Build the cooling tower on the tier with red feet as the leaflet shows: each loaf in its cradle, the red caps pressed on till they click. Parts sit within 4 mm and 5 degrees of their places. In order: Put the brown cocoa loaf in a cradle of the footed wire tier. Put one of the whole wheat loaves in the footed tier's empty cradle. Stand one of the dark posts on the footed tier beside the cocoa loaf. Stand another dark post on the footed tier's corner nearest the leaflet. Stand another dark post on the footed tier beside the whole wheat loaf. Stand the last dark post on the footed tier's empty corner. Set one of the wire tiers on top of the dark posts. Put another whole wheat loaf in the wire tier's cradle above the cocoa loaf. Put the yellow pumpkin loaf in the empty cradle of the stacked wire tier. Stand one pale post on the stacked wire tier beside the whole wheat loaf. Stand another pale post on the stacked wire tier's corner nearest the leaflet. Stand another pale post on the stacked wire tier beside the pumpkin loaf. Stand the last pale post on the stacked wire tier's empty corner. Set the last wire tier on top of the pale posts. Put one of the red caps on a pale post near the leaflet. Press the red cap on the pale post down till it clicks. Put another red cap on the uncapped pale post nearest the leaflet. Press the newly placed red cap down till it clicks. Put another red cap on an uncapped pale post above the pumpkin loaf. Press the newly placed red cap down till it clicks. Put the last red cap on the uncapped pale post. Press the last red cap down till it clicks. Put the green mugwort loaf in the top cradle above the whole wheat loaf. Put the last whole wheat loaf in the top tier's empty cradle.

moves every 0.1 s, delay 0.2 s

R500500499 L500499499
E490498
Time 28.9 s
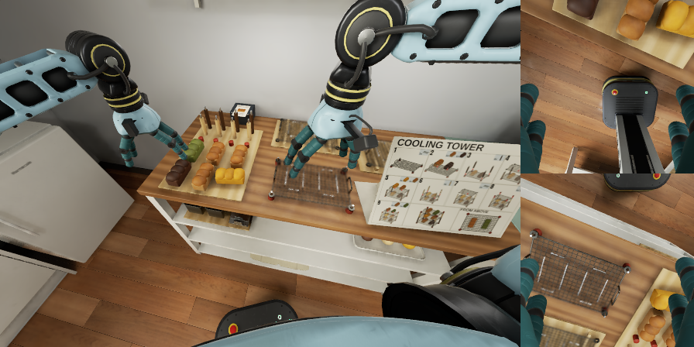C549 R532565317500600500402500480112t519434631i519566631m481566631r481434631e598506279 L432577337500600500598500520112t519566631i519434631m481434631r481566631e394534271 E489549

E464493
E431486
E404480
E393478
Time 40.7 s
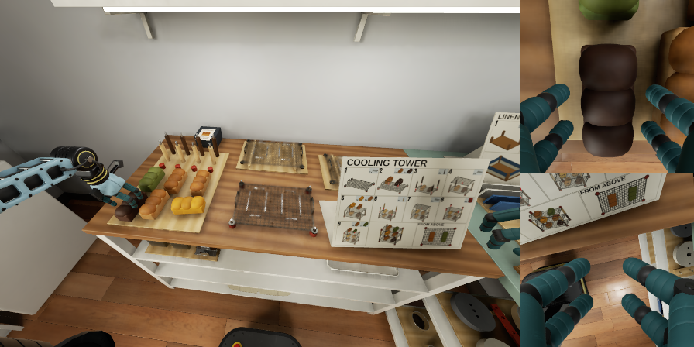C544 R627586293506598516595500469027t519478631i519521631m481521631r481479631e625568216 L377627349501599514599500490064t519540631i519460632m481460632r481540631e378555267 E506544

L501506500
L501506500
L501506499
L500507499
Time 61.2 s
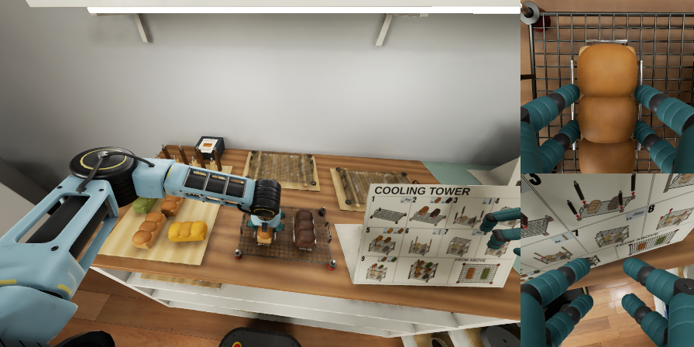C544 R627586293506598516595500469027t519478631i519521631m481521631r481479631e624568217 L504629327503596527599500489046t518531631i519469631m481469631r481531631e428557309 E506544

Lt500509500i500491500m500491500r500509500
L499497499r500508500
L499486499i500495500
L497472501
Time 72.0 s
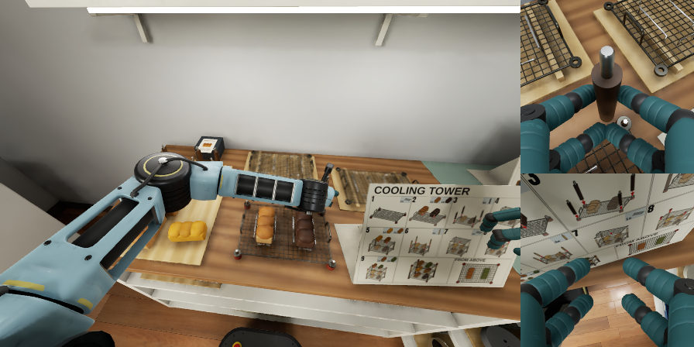C544 R626586293506598516595500469027t519478631i519521631m481521631r481479631e624569217 L553614346542568560581500442014t518515630i519484630m481493627r481505627e455561308 E506544

hold
hold
hold
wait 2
L498499499
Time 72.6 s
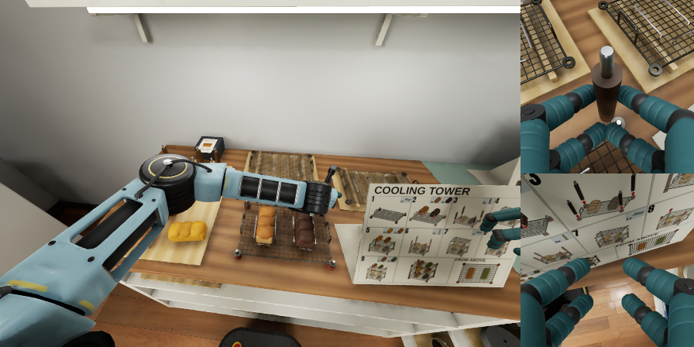C544 R626586293506598516595500469027t519478631i519521631m481521631r481479631e624569217 L554615346543568559581500441014t518515630i519484630m481493627r481505627e456561308 E506544

L497499500
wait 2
L499499499
hold
L499499498
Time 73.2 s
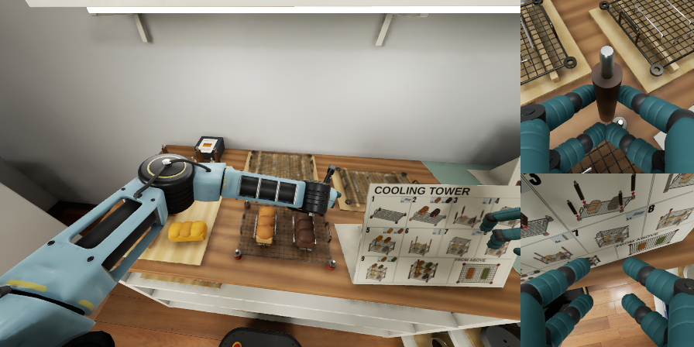C544 R626586293506598516595500469027t519478631i519521631m481521631r481479631e624569217 L554615346543568559581500441014t518515630i519484630m481493627r481505627e455561308 E506544

L500499496
L501499495
L502499493i500522490
L502499493
L502499493
L502499493
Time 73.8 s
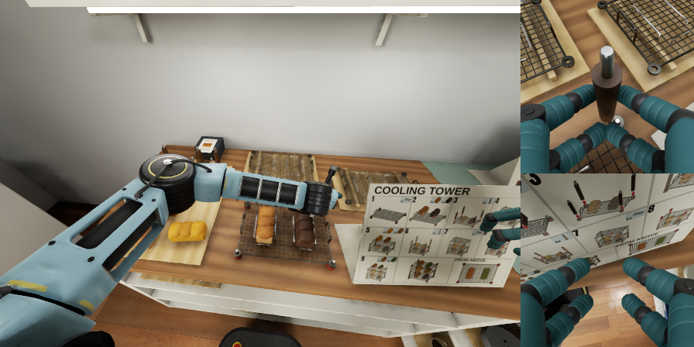C544 R626586293506598516595500469027t519478631i519521631m481521631r481479631e624569217 L555615345543568559581500441014t518515630i519484630m481493627r481505627e456561308 E506544

L502499492
L502500492
L502501494
L500502497
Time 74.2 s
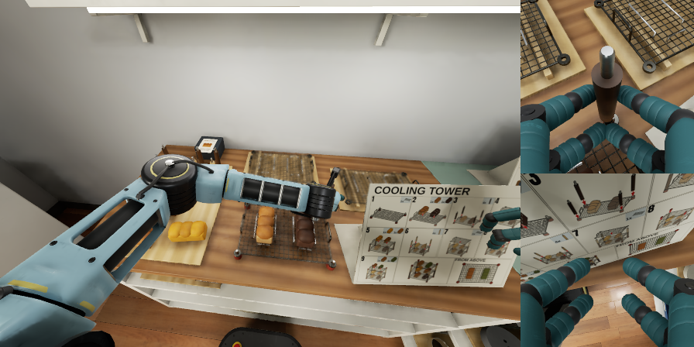C544 R626586293506598516595500469027t519478631i519521631m481521631r481479631e624569217 L556615342543568559581500441014t518515630i519484630m481493627r481505627e457561308 E506544

L499503499
L499504499
L499505499
L499505499
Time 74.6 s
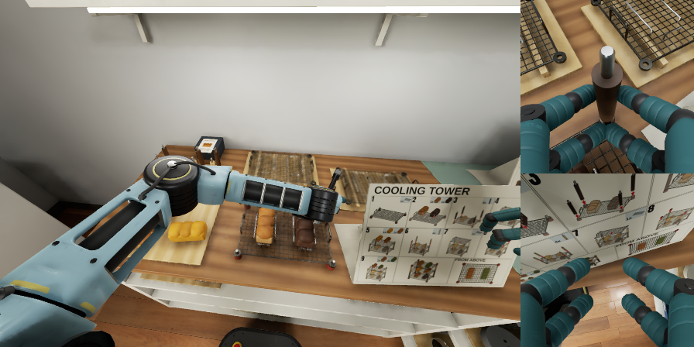C544 R626586293506598516595500469027t519478631i519521631m481521631r481479631e624569217 L556616342543568559581500441014t518515630i519484630m481493627r481505627e457562307 E506544

L498505499
L498505499
L498505499
L499505499
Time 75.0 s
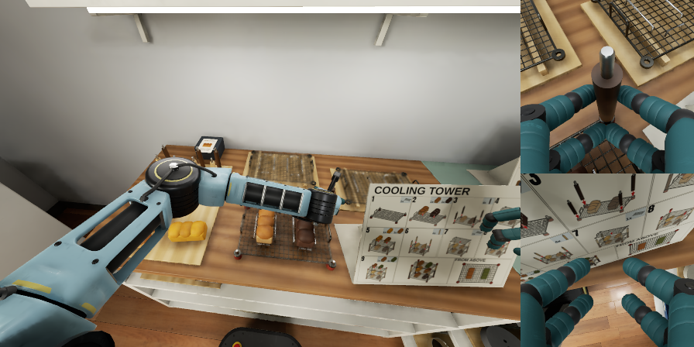C544 R626586293506598516595500469027t519478631i519521631m481521631r481479631e624569217 L556618342543568559581500441014t518515630i519484630m481493627r481505627e458563307 E506544

L499505499
L499505499
hold
hold
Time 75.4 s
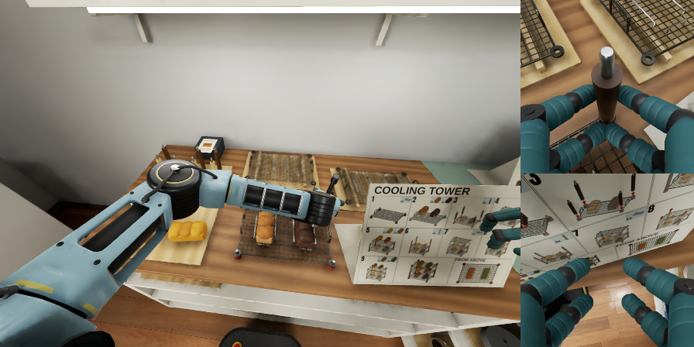C544 R626586293506598516595500469027t519478631i519521631m481521631r481479631e624569217 L556620342543568559581500441014t518515630i519484630m481493627r481505627e458564307 E506544

L499500499
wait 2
Lt500490496i500517493m500508496r500492496
L499500499t500497499i500506498m500503499r500497499
Lt500501500i500499500m500499500r500501500
Lt500503500i500497500m500497500r500503500
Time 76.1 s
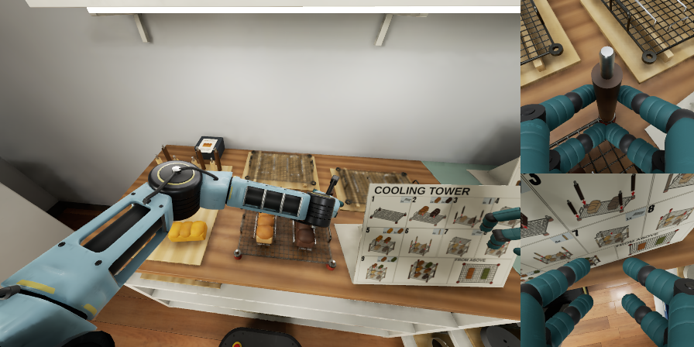C544 R626586293506598516595500469027t519478631i519521631m481521631r481479631e624569217 L556621342543568559581500441016t518516630i519483631m481492628r481506628e458564307 E506544

Lt500505500i500495500m500495500r500505500
L499498499t500509500i500491500m500488502r500513502
L499486499t500506500i500494500m500488503r500514503
L498471499i500497500m500490502r500512502
L498454500m500493502r500507502e496473504
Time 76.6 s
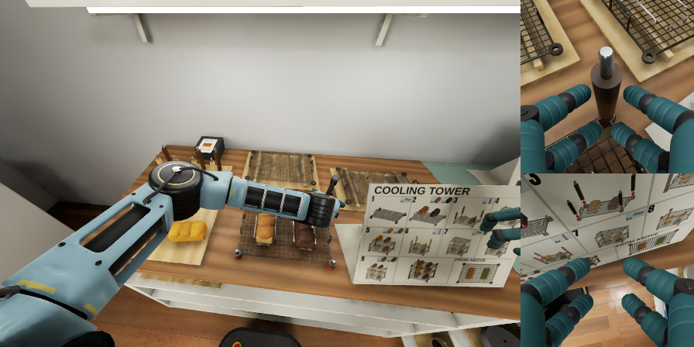C544 R626586293506598516595500469027t519478631i519521631m481521631r481479631e624569217 L556620342543568559581500441032t518524631i519476631m481483629r481516629e458564307 E506544

L497443501m500496501r500504501
L492438504t500500501
L483440507500499500500r500502500
L469452516499496500500m500499500
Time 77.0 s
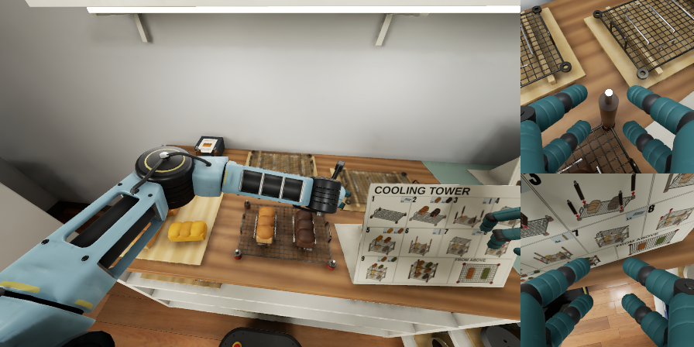C544 R626586293506598516595500469027t519478631i519521631m481521631r481479631e624569217 L555602342543568559581500441033t518524631i519476631m481477631r481523631e455554308 E506544

L457466523498493501500
L448483528498492501500
L444496530498491501500
L442504531498491501500
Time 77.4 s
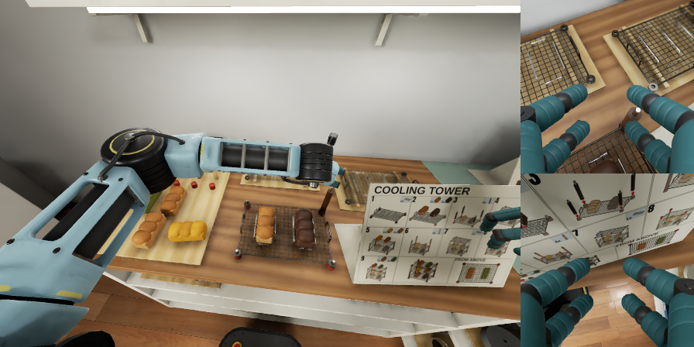C544 R626586293505598516595500469027t519478631i519521631m481521631r481479631e624569217 L543589349539569561584500446032t518524631i519476631m481476631r481524631e445547310 E506544

L442508531498491501500
L442509531498491501500
L442509530498491501500
L442509530498492501500
